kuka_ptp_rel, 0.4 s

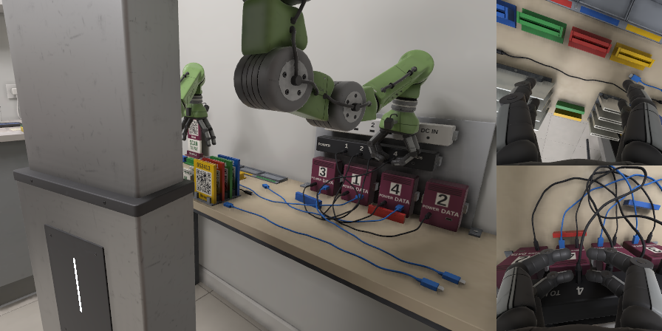R joints 26 -1 64 49 130 144 25, 512 -375 163, 7 9 -99, 26 96 10, 19, tips 19 -18 131, 18 17 130, -18 17 131, -18 -17 130. L joints 17 40 -15 95 75 -165 149, 560 341 143, 2 1 -100, 1 -100 -1, 126, tips 18 74 147, 18 -74 147, -18 -74 147, -18 74 147. Torso joints 737. Base. Camera -405 -408 367, 85 45 -26, 47 -88 2

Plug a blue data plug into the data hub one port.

R: PTP_REL {A1 -8.27, A2 -15.93, A3 16.63, A4 2.24, A5 -12.40, A6 7.90, A7 -8.06}
R: GRIP(17.3)
R: SET_thumb({thumb_x 0.0, thumb_y 2.3, thumb_z 0.0})
R: SET_index({index_x 0.0, index_y -3.0, index_z -0.7})
R: SET_middle({middle_x 0.0, middle_y -0.9, middle_z -0.3})
R: SET_ring({ring_x 0.0, ring_y 1.2, ring_z 0.0})
L: PTP_REL {A1 -0.03, A2 0.05, A3 0.00, A4 -0.08, A5 -0.10, A6 0.09, A7 -0.06}
